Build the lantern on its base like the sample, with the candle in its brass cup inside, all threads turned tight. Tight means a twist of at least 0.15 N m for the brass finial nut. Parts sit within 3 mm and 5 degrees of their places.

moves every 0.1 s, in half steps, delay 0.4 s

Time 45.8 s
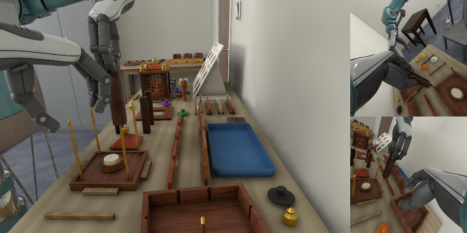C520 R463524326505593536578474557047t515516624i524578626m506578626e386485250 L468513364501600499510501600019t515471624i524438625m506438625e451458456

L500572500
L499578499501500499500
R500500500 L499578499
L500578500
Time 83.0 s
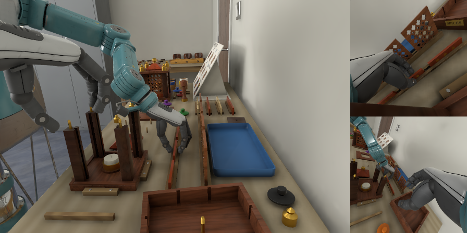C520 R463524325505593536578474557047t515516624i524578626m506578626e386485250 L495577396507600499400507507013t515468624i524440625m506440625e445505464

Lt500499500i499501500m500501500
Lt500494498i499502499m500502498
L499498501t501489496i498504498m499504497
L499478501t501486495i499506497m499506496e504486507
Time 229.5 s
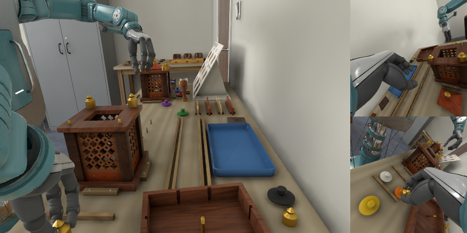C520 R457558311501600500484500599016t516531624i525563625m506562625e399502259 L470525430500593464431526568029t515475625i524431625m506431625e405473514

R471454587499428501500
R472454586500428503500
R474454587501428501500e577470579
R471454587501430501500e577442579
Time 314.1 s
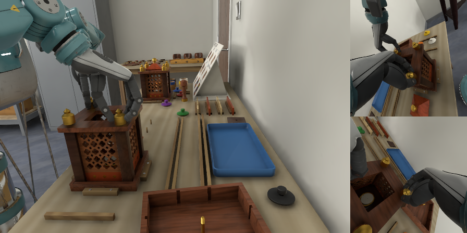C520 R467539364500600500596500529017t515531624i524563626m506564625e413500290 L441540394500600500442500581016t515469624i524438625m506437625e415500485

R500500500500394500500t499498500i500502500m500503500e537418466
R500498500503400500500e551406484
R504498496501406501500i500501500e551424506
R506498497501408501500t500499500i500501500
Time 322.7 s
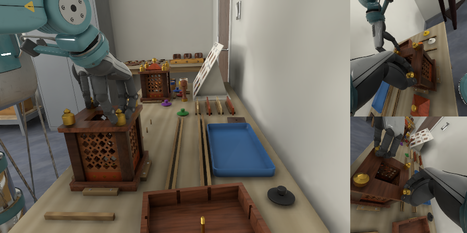C520 R467539363500600500545500589016t515532624i523564625m506563625e417488282 L441539394500600500445500583016t517468624i524437625m505437624e415500485

L503498500500524500500t500472488m500513495
L503496500499522499500
L503496500499514499500
hold
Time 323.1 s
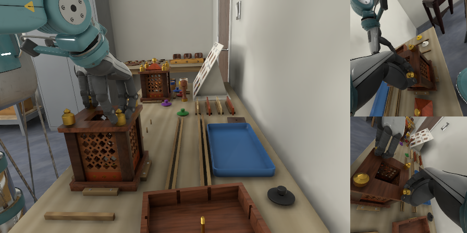C520 R467539363500600500545500589016t515532624i523564625m506563625e417488282 L442539394499600500459500591016t517468624i524437625m505437624e417496487

L501498499500502500500
hold
hold
R500498500500510500500
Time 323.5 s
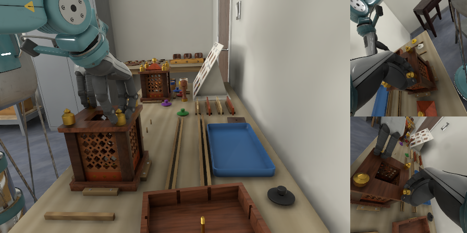C520 R467539363500600500545500589016t515532624i523564625m506563625e417488282 L442539394500600500471500596016t516468624i524437625m506437625e419494488

R500498500500520500500
R500498500500524500500
R500500500500524500500
R500500500500524500500
R501500499500524500500
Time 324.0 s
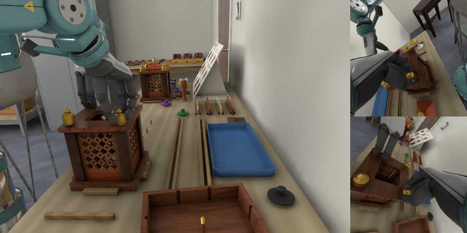C520 R467539364500600500547500588016t515532624i523564625m506563625e417488282 L442539394500600500472500596016t516468624i524437625m506437625e419494487

R501500499500524500500
R501500499499524499500i498488496m499484493
R501500499499518499500
R501500499500512500500
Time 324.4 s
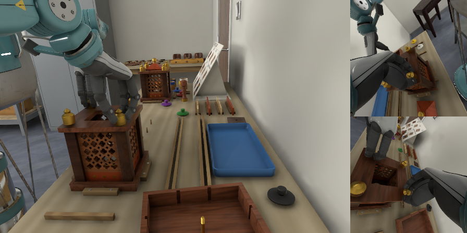C520 R467539364500600501562500579016t512533623i523563625m506564625e416490282 L442539394500600500472500596016t516468624i524437625m506437625e419494487

R501500499500510500500t510527489
R501500499499508501500
R501500499499508501500
R501500499500508500500
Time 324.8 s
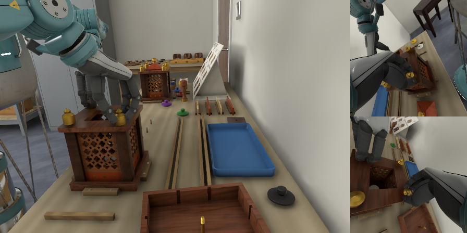C520 R467539364500600500573500569015t510533623i523562624m506564625e414493283 L442539394500600500472500596016t516468624i524437625m506437625e419494487

R501500499500508500500
R501500499500510500500t511527489 Lt500472488i497514495
R501500499500510500500
R501500499500510500500e504498501
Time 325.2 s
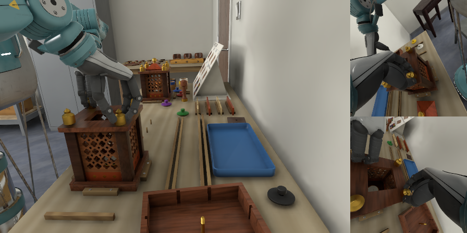C520 R467539364500600500577500564015t510533623i524562624m505563625e414494284 L442539394500600500472500596016t516468624i524437625m506437625e419494487

R500500500500500500500e500500500 L500500500
Rt512528488
hold
hold
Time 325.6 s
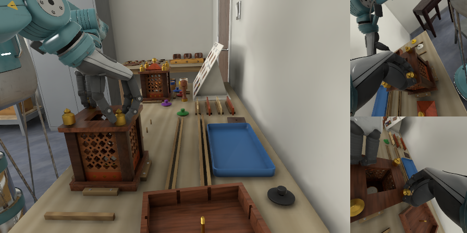C520 R467539364500600501580500560015t510533623i524562624m505563625e414495284 L442539394500600500472500596016t516468624i524437625m506437625e419494487

hold
Rt512526490m500486493 Lt500474489m500513494
R500500500500498500500t506513496i499494498m500493497 L501498499500496500500t500487496i499507498m500506498
R500498500500492500500t499500500i500501500m500500501 L501498499500490500500t500501500i500499500m499500500
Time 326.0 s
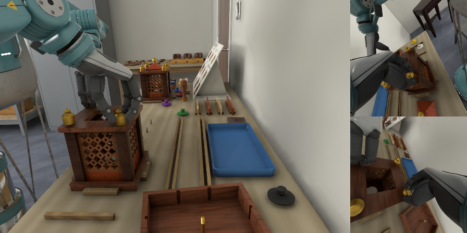C520 R467539364500600501580499560015t511533623i524563625m505563625e414495284 L441539394500600500472500596016t515468624i524437625m506437625e419494488

R501498499499486501500t500499500m500501500 L500498500500480500500m500499500
R503500500499480501500t500499500i500502500m500501500 L500500500500466500500t500501500i500498500m500498500
R500502500500476500500t500499500i500502500m500502500 L500502500500448500500t500501500i500498500m500498500
R500502500500478500500t500498500i500503500m500503500 L500502500500440500500t500502500i500497500m500497500
R500500500500486500500t500498500m500503500 L500500500500458500500m500498500
Ri499500500m500501500 L500500500500482500500t501502499i500499500
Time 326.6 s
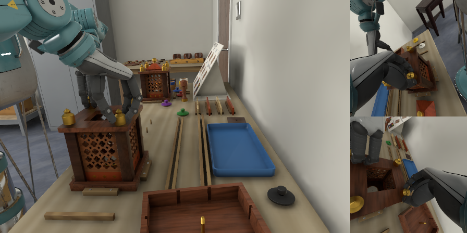C520 R467539364500600500576500565018t510531624i524564625m505564626e414494283 L442539394500600500465500594020t515471624i524436625m505436625e418495487

Rt502497500i500499500 Lt500502500i500501500
Rt503498500i500499500m501500500 Li500501500
Rt503498500i500501500m501501500 Li500500501m501499500
Rt503506501i500497501m501495500 L499500499t500495500i500504500m501505500
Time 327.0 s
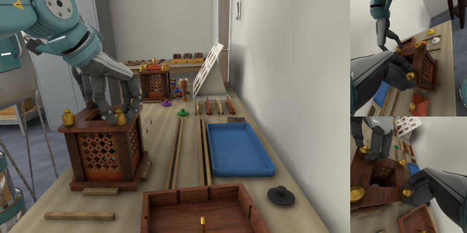C520 R467539364500600500566500575023t511529624i524567625m505567625e415491283 L442539394500600499435500576025t515472624i524433625m506433625e414501484

Rt502510501i500491501m501495500 Lt500490500i500507500
Rt501507500 L500498500t500490500i500506500m500505500
Rt501502499i500498499m500499499 L500500500t500501500i500501500m500501500
Rt502513495i498495497m500494497 Lt501490496i499505498m499506497
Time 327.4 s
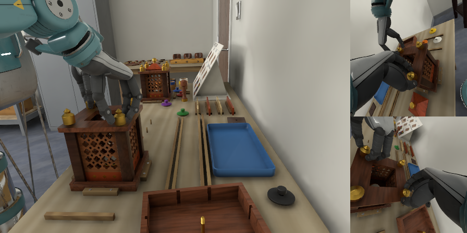C520 R467539364500600500566500575025t513526624i524567625m506567625e415491283 L442539394500600499433500575027t515474624i524433625m506433625e414502484

Rt503523491i497490495m499489495 Lt502478492i498511496m499512495
Rt504530488i497485495m499486494 Lt503470487i497515494m499515493
Rt504530488i498484495m499486494 L500498500500502500500t503471488
Rm500486494 L500498500500506500500t503471488i497515495m500514494
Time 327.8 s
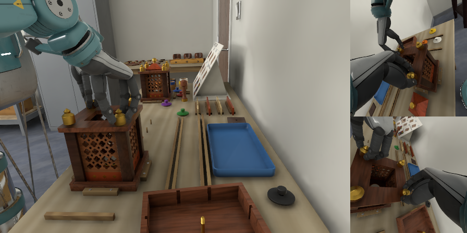C520 R467539364500600500566500575019t514530625i525563627m507564626e415491283 L442539394500600499433500575020t515470625i525436626m507436626e414502484

Ri497485494 L501498499500514500500
L500498500500520500500
L500498500500524500500
L500500500500524500500
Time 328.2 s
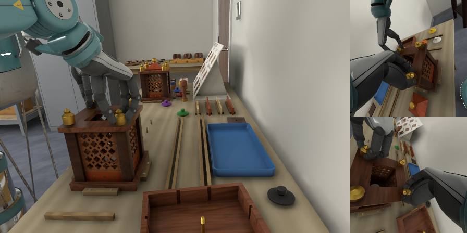C520 R467539364500600500566500575016t514532624i525562626m506563625e415491283 L442539394500600500434500575016t515469624i524438625m506438625e414502484

L500500500500524500500
L500498500500524500500
L500498500500524500500
L500498500500524500500
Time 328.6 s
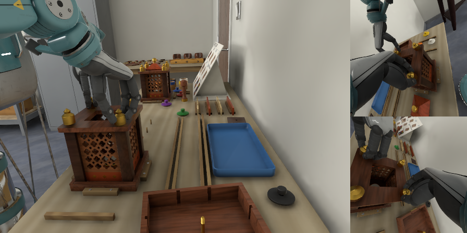C520 R467539364500600500566500575016t514532624i524563625m507563625e415491283 L442539394500600500446500584016t515469624i524438625m507438625e415499485

L500498500500522500500
L500498500500522500500
L500498500500524500500
L500498500500524500500
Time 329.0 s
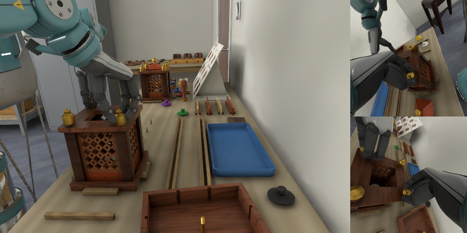C520 R467539364500600500566500575016t514532624i524563625m507563625e415491283 L442539394500600500461500592016t515469624i524438625m507438625e417496487

L500498500500524500500
L500498500500524500500
L500498500500524500500
L500498500500524500500
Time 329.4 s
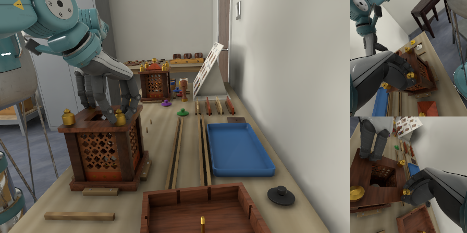C520 R467539364500600500566500575016t514532624i524562625m507563625e415491283 L442539394500600500477500597016t515469624i524438625m507438625e420493487

L500498500500524500500
L500498500500518500500
hold
hold
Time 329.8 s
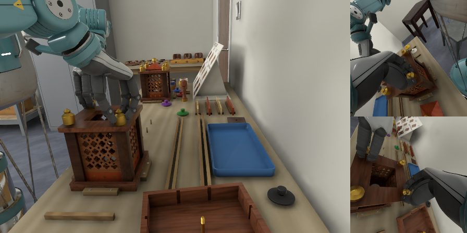C520 R467539364500600500566500575016t514532624i524562625m507563625e415491283 L442539394500600500494500600016t515469624i524438625m507437625e422491487

hold
hold
hold
L500496500
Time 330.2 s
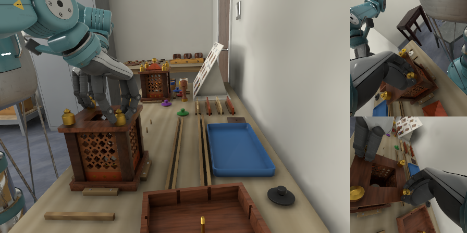C520 R467539364500600500566500575016t514532624i524562625m507563625e415491283 L442539394500600500504500600016t515469624i524438625m507437625e424490486

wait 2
L500496500500506500500t503475491i498514495m499512495
L500494500500516500500t502478492i498512495m499511495
Rt505530487i498486495 L500494500500532500500t502480493i498511496m499510496
L500496500500552500500t502482494i498510497
L500498500500578500500t501483494m500509496
L500496500500600500500i498510497
L501496499500614500500t501483495
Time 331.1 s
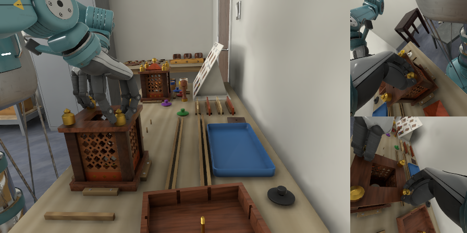C520 R467539364500600500566500575016t514532624i524563625m507563625e415491283 L442539394500600500512500599017t515469624i524438625m506437625e424490486

L500496500500616500500
L500496500500616500500t501482494e548478403
L500496500500612500500
L500496500500598500500
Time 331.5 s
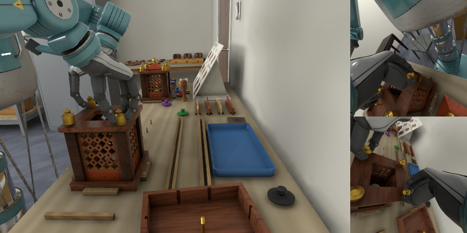C520 R467539364500600500566500575016t514532624i524562625m507563625e415491283 L442539394500600500565500576017t515469624i524437626m506437625e432488477

L500496500500580500500
L500496500500548500500
hold
hold
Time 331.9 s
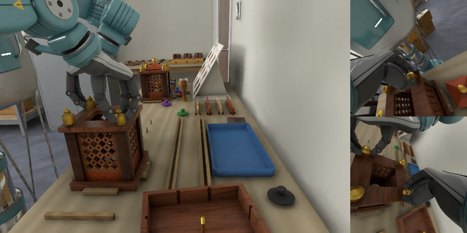C520 R467539364500600500566500575016t514532624i524563625m507563625e415491283 L442539394500600500600500505017t515469624i524438625m506437625e441484458

hold
L500494500500496500500t501491498i499505499m500504499
L500494500500490500500t501500500i500501500m500501500
L500496500500478500500t500501500i500499500m500499500
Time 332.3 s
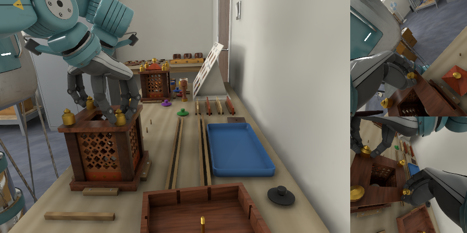C520 R467539364500600500566500575016t514532624i524563625m507563625e415491283 L442539394499600500597500476017t515469624i524438625m506437625e443483449

L501498501500462500500t500501500i500498500m500499500
L501502501501432499500t500502499m500498499e488506556
L501502501501402499500t500503500i500497500m500497500
L499502501500386500500t500503500i500497499m500497499
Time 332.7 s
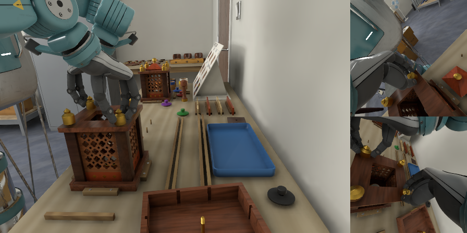C520 R467539364500600500566500575016t514532624i524563625m507563625e415491283 L442539394500600500598500481019t515471625i524437626m506437626e443483450

L499500501500382500500
L499500501500382500500
L499502501499384499500
L499502501499386499500
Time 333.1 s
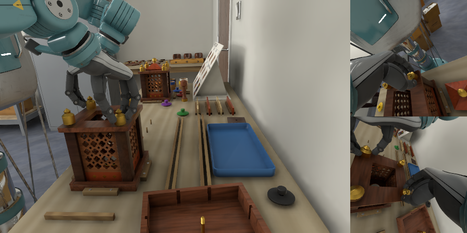C520 R467539364500600500566500575016t514532624i524563625m507563625e415492283 L442539394500600501594499535024t515473624i524434626m506434626e440484460

L497500500499388501500e441522554
L497500500499388501500e439540532
L497502500500388500500
L500502500501386499500
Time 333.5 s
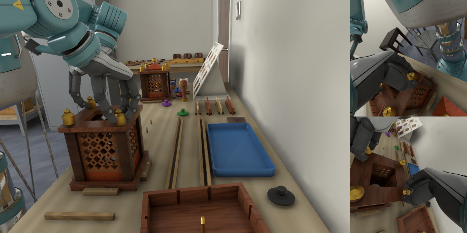C520 R467539364500600500566500575016t514532624i524563625m507563625e415492282 L442539394501600501537499593027t515474624i524432625m507432625e430488479

L501500499501384499500
L501498499500394497500
L501500499500412497500
L500500500500444500500
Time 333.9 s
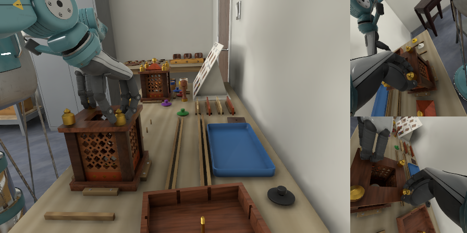C520 R467539364500600500566500575016t514532624i524563625m507563625e415491283 L441539394500600501460499591027t515474624i524432625m507432625e418495487

L500502500501476501500
hold
hold
hold
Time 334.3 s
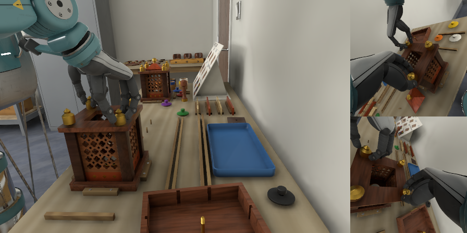C520 R467539364500600500566500575016t514532624i524563625m507563625e415491283 L442539394500600499411501545027t515474624i524432625m507432625e411509477

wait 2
L500502500
hold
Rt506530487m498485493
hold
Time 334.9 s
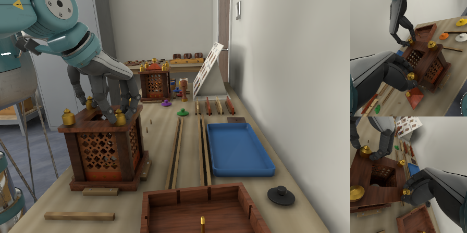C520 R467539364500600500566500575016t514532624i524563625m507563625e415491283 L442539394500600500408500540027t515474624i524432625m507432625e410511474

hold
L500500500500504500500t500495500i500503500m500504500
L500500500500510500500i500504500
Rm501487494 L500500500500520500500t500495500m500504500
L500500500500536500500t500501500i499504500m500505500
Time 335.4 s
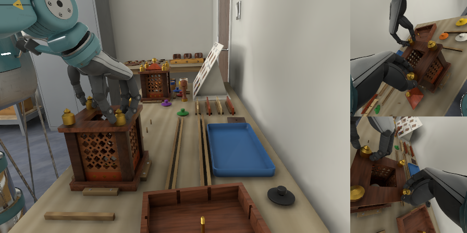C520 R467539364500600500566500575016t514532624i524563625m505563625e415491283 L442539394500600500408500540027t515474624i524432625m507432625e410511474

L501502501500570500500t500501500i499504500m500499500
L500502503500600500500m500499500
L500500503499614501500t500494499i500500499m500502499
L500498503499616501500t501486497i499504499m500507498
